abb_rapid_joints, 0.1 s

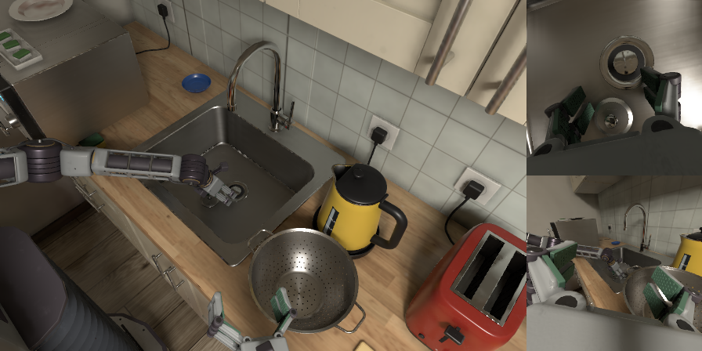R joints -5 25 46 119 -68 90 -29, 439 -401 397, 53 84 -7, 78 -52 -36, 112. L joints 57 10 -72 60 -144 69 56, 724 30 24, 40 5 -91, 8 -100 -2, 89. Torso joints 354. Camera 282 -586 1061, 45 42 -79, 69 -73 1
T_ROB_R: MoveAbsJ [-4.6,25.0,45.6,118.8,-67.9,89.8,-28.6], vmax, fine, tool0;
T_ROB_R: g_MoveTo 111.9;
T_ROB_L: MoveAbsJ [56.8,10.4,-71.9,60.2,-143.9,69.2,56.0], vmax, fine, tool0;
T_ROB_L: g_MoveTo 88.8;
Set_torso [354.0];

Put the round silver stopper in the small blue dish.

T_ROB_R: MoveAbsJ [-4.5,25.0,45.5,118.6,-67.9,89.7,-28.6], vmax, fine, tool0;
T_ROB_L: MoveAbsJ [56.6,10.1,-72.0,59.4,-144.0,68.1,55.7], vmax, fine, tool0;
T_ROB_L: g_MoveTo 51.7;
